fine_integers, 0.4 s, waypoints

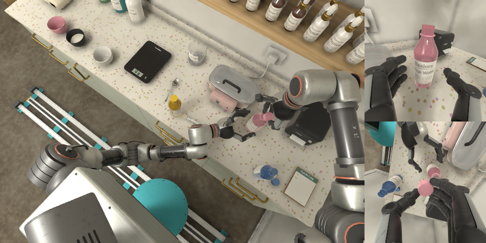R 635 -137 259, 0 0 -100, 87 49 0, 23, tips 0 -19 144, 23 18 146, 0 21 147, -23 14 145. L 634 -97 88, 79 -59 -18, -59 -80 0, 78, tips 0 49 145, 23 -47 146, 0 -47 146, -23 -47 147. Base. Camera 267 -52 938, 22 21 -95, 64 -77 -2
63487,-13681,25912,15860,27089,21,2300,0,-1949,14412,2303,1792,14567,0,2121,14659,-2303,1374,14524,63414,-9698,8791,20356,-6678,17007,7824,0,4869,14485,2303,-4724,14629,0,-4726,14638,-2303,-4707,14702,0,0,0

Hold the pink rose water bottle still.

63496,-13705,25922,15866,27094,32,802,0,-1384,14220,2303,1611,14567,0,1430,14465,-2303,1406,14537,66585,-12114,8151,20376,-6681,17001,6660,0,4369,14485,2303,-3982,14627,0,-4004,14636,-2303,-4001,14633,2,-9,-1
